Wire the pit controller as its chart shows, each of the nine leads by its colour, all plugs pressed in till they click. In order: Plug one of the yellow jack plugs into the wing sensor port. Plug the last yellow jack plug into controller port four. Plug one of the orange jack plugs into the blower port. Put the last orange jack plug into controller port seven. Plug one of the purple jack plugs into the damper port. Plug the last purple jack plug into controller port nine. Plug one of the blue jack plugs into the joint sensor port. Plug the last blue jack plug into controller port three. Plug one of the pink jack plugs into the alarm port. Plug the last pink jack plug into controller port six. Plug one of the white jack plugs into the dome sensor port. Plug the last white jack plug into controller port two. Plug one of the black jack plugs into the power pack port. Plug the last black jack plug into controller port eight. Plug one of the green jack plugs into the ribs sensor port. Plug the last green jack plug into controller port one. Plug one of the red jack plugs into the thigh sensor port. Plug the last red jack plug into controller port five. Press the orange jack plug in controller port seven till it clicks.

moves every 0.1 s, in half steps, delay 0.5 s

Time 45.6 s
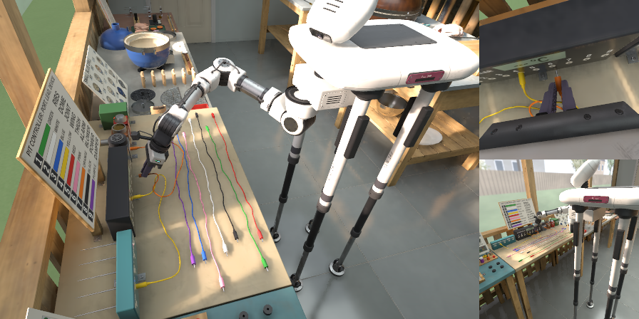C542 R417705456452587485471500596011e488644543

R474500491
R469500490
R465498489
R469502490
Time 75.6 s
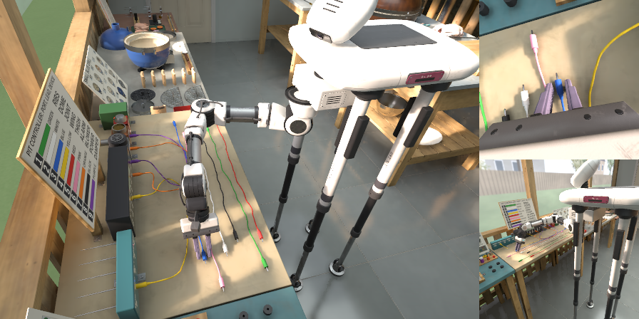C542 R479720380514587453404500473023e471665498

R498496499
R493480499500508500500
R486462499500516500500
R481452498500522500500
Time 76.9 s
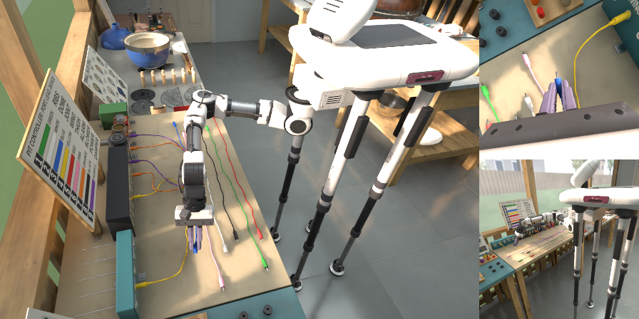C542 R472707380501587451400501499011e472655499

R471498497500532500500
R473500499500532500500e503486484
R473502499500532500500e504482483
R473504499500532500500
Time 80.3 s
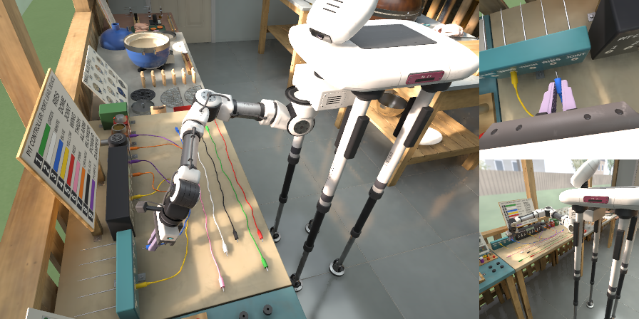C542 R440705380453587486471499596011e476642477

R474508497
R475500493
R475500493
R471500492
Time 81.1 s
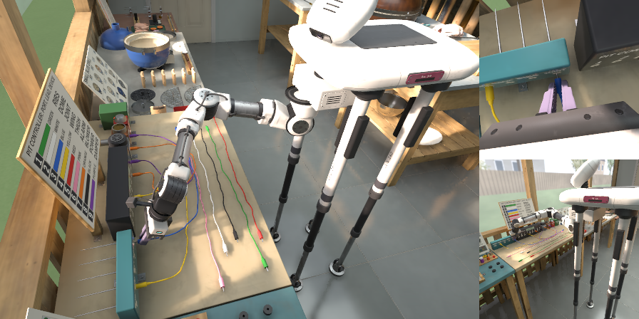C542 R431710387453587486471499596011e474646483

R494500498497498503500
R503502500497498500500e501492506
R504502501
hold
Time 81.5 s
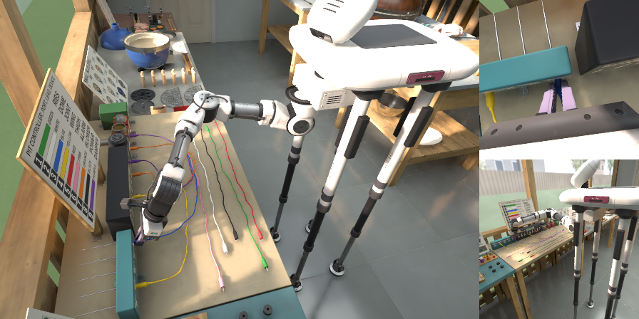C542 R429710386455588487472499596011e474647481

hold
R504500501501500498512
hold
hold
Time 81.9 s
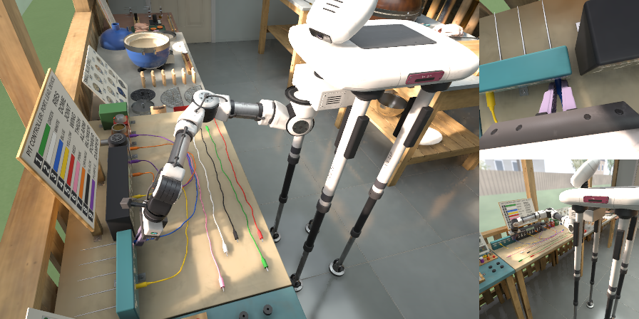C542 R428710386455588486471500596011e474647482

hold
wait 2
R502498501
R510482503
R522462508
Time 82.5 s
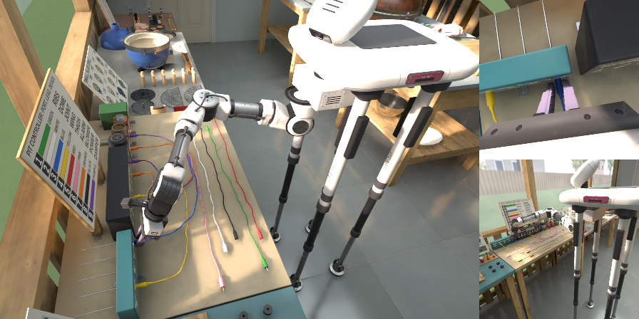C542 R429710387455588486471500596023e474646482

R534446522500502500500
R534440541500508500500
R520458570500518500500e509458556
R507480596500524500500e509464569
R499494610500528500500e504492581
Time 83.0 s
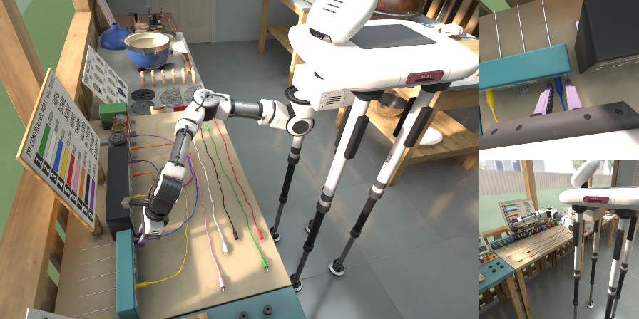C542 R430709387455588486471500596023e474645483

R496498613500530500500e503510582
R493500613501530498500
R495500611502530501500
R496500613502530501500
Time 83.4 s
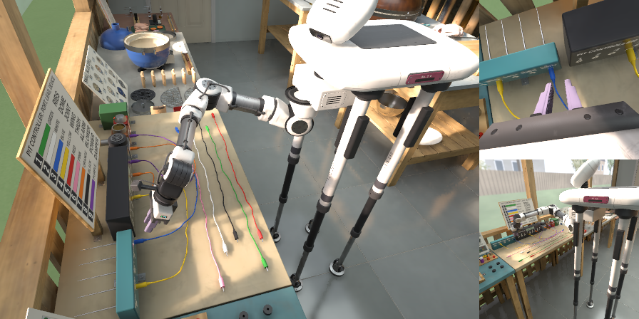C542 R436698395454588489477500597023e475638491

R496500613500530500500e525488574
R495500611501530498500e529484572
R496500610501530498500e526506573
R496498610502530501500e523526573
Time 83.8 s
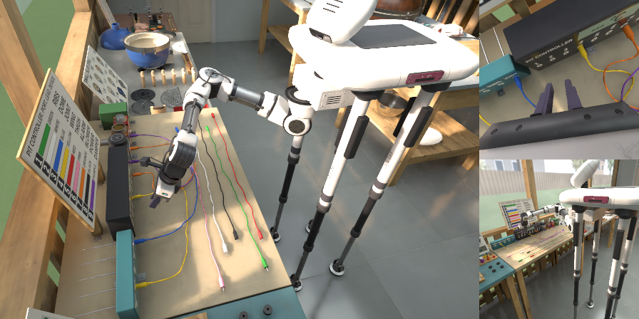C542 R435698415452588497494500600023e476637508

R495500611502530501500e529520572
R496500613500530500500e537504569
R497498611500530500500e542496565
R499498610502530501500e543496561
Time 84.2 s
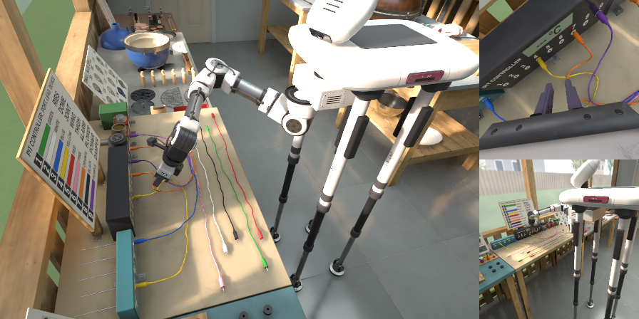C542 R434698442453588509518500598023e481635524

R496500610502530501500e542496552
R496500610500530500500e545496552
R497500611500530500500e547498551
R499498610503528500500e546496545
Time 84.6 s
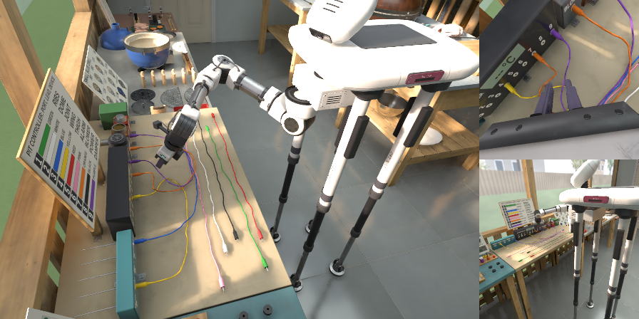C542 R433697465455587519539500592023e487638540

R499500610503528500500e546500542
R499502610500530500500e545502539
R497508611500530500500e542506537
R498514607502528501500e539508531
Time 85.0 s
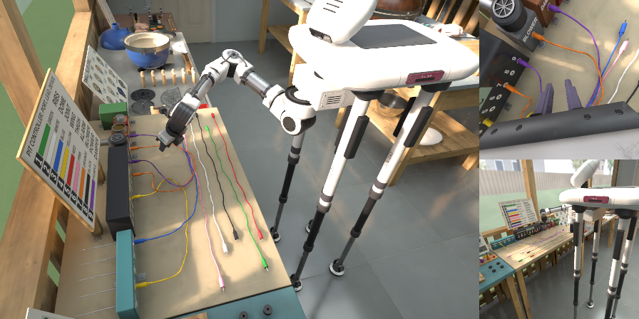C542 R432697488460587528558500582023e497637552

R498524601502528501500e533512526
R498532594502526501500e527518524
R499538584500522500500e520518519
R500536567500518500500
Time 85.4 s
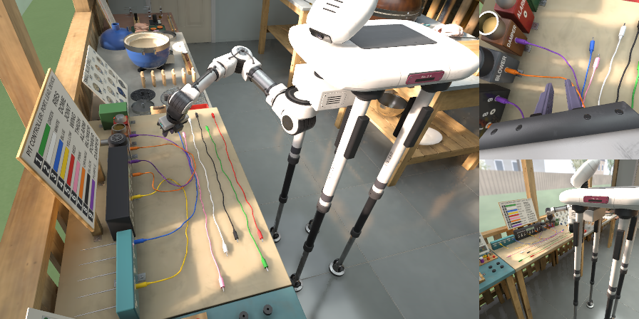C542 R432697511467587536573500568023e506638561

R499530546500512500500
R500516523500506500500
hold
hold
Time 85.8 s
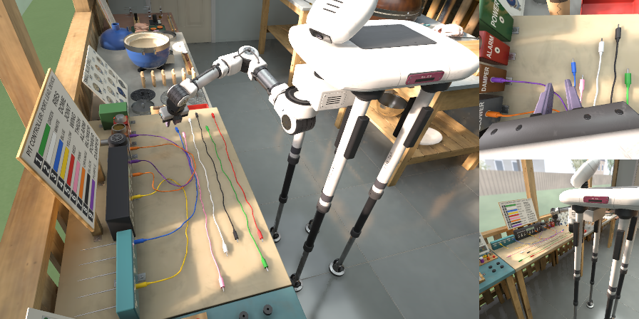C542 R432702533474587543586500552023e513640568

R500500500
R502504501
R509518508500502500500
R518534512500504500500
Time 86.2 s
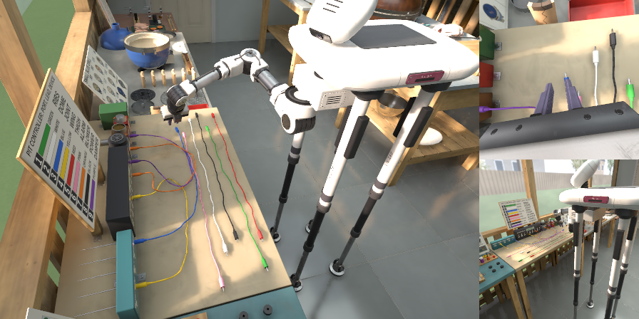C542 R431708543478587545590500544023e516644570

R518540512500504500500
R511536506
R504534501e499510502
R500530500
R500518500
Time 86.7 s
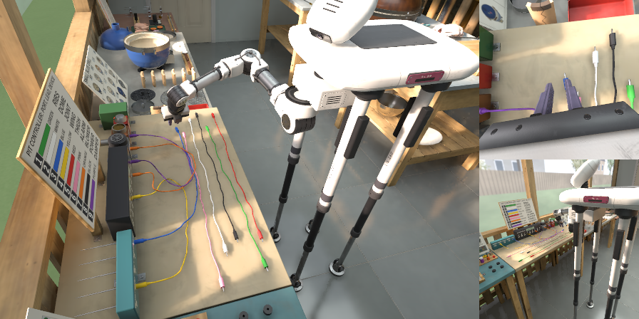C542 R432709544479587545590500543023e516644571

R500506500
hold
hold
hold
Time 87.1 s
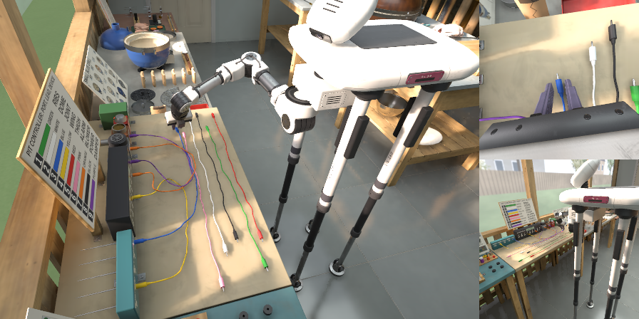C542 R435717546479587545591500541023e517648572

R500500500500502500477
hold
hold
hold
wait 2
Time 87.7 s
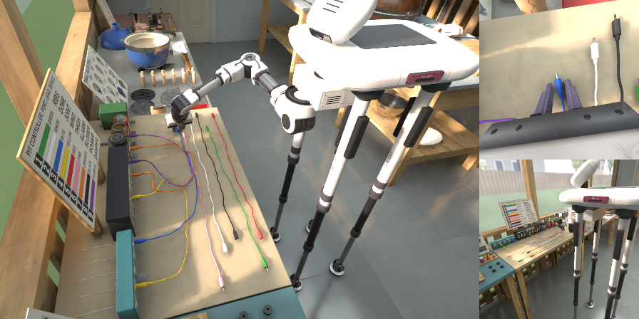C542 R435719546479587546591500541023e517649572

R500496500
R499478494500498500500
R499456489500494500500
R498442480500492500500
R497436472500490500500e499466492
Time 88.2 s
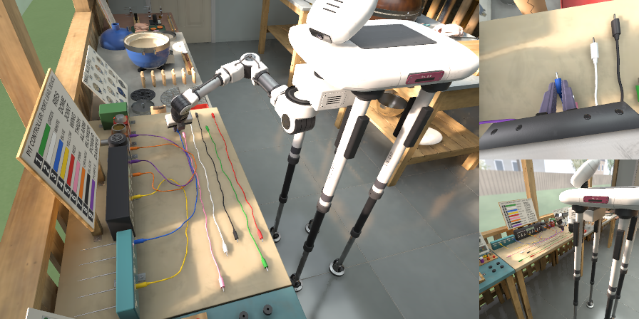C542 R435719546480587546591500541011e517649572

R493442451500482500500e491464485
R491450431501474498500e484470482
R490462414500468500500e476480478
R487472405500464500500e470484476
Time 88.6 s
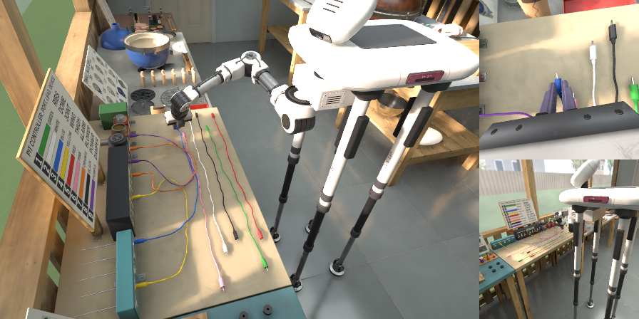C542 R435713544479587545590500543011e517647572

R487480399500462500500
R488484395500462500500
R488488395500462500500e461498471
R488490397500460500500e461494466
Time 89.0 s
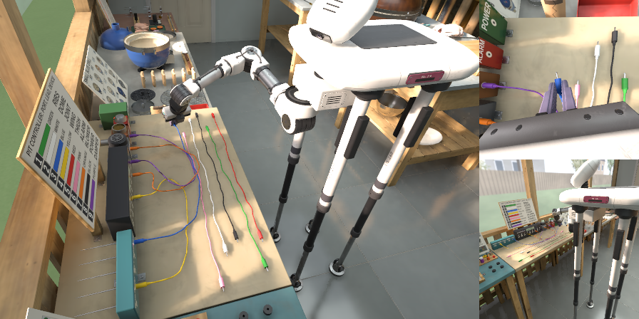C542 R433702533473587542583500556011e516640569

R489492396498460499500e461498466
R489494396497462500500e461504466
R489498396499462502500e459506462
R489500396500462500500e459506459
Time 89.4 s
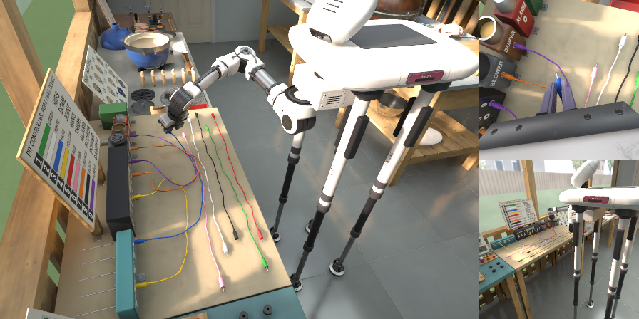C542 R431698511462587533565499576011e509638564

R489500396500462500500e458508456
R489500396500462500500e458510453
R491500397500462500500e461508453
R492504396499462502500e462510451
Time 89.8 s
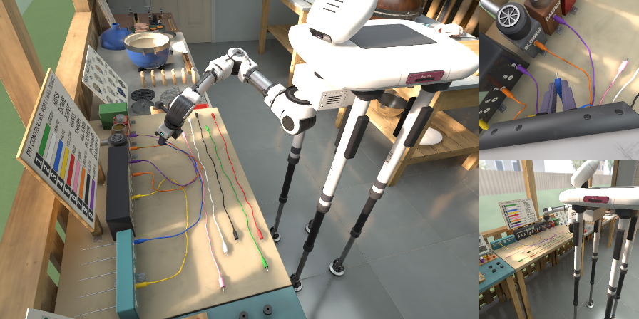C542 R429696492456587522545500590011e501638556

R492508398499462502500e464518453
R493514401500462500500e465520451
R492522408498466499500e468522451
R492528414497470500500e471522453
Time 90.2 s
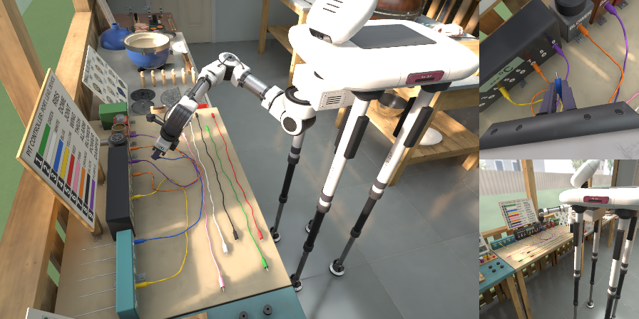C542 R426696468451587508515499599011e492639547

R495526429499474502500
R499522448500480500500
R499512473500490500500
hold
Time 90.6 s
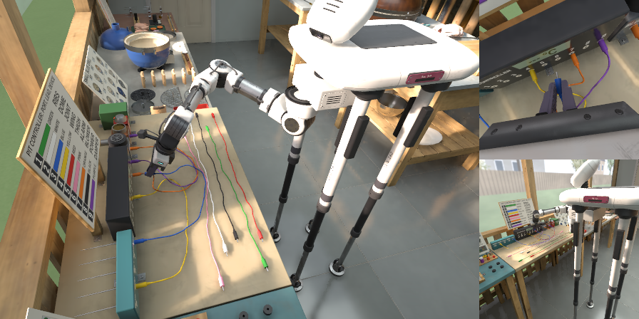C542 R425699447451587495488499599011e484642536

R500500500
hold
R501502498
R503506487
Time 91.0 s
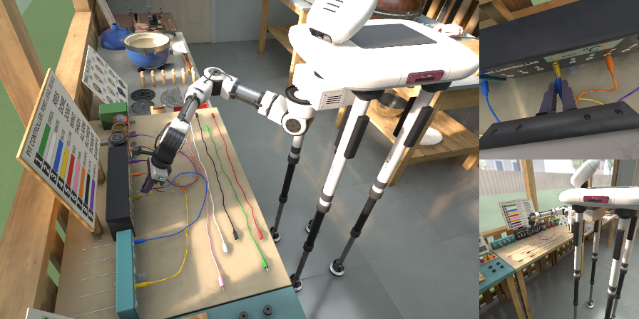C542 R424704433452587486472499596011e479647528

R506510474
R505516465
R501520464
R497522472e490508474
R494522482e494506482
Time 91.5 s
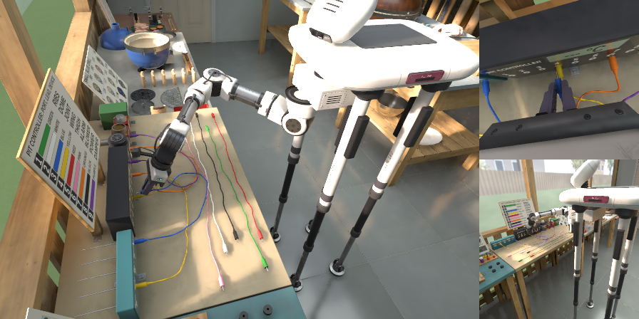C542 R424704433452587486471500596011e479647527

R486514489
R478506492
R474500491
R474498491
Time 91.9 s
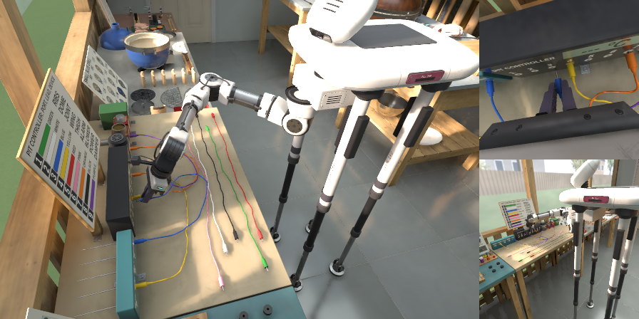C542 R425707426452587486471499596011e476649521

R471500492
R471500492
R474500494
hold
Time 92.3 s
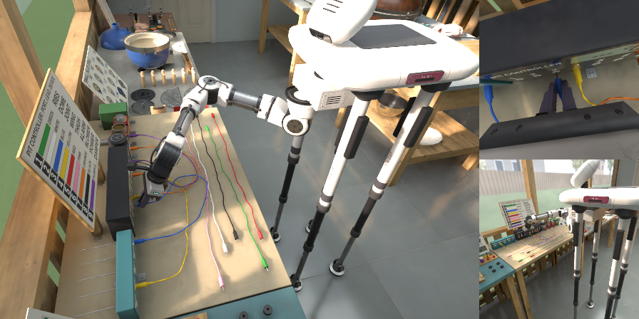C542 R422710423452587486471500596011e475651518

hold
R493502499497498503500
R503502503499498502500e502494507
R506502502
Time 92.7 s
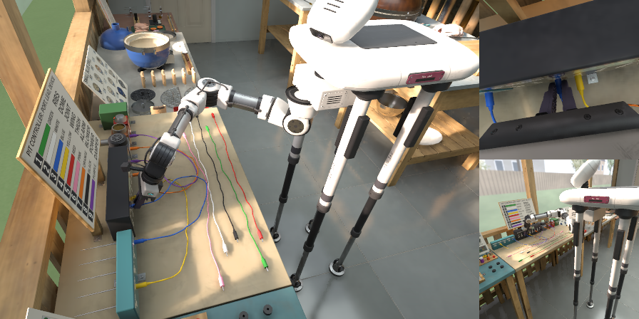C542 R418710422454588487472499596011e474652515

hold
hold
R504500501501500498512
hold
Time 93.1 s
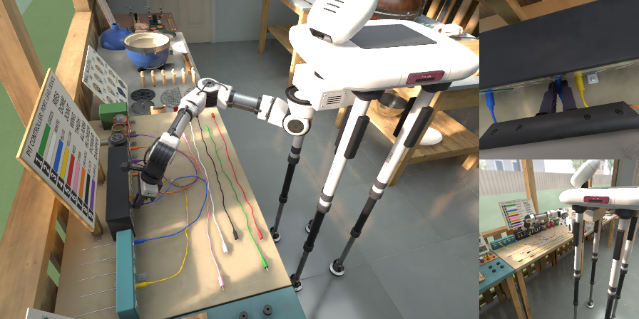C542 R418710422454588486471500596011e474652515

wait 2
R503500503
hold
R502498501
R512480502
